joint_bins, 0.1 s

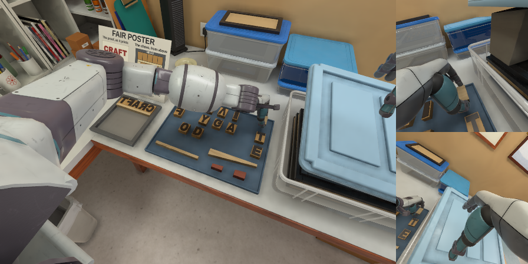R joints 92 49 -54 124 58 -99 60, 652 -169 1198, 0 0 -100, 100 0 0, 119, tips 21 -14 152, 30 130 154, 6 130 155. L joints 86 40 -92 98 28 -51 95, 781 49 847, 10 -34 -94, -99 -14 -6, 28, tips 21 -24 153, 22 -90 155, 8 -54 85. Torso joints 504. Camera 165 36 1465, 52 30 -80, 50 -87 0

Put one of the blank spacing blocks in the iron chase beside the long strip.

128 128 128 128 128 128 128 255 128 128 128 128 128 128 128 128 128 128 138 127 136 128 130 127 27 128 128 128 128 128 128 128 128 126 128
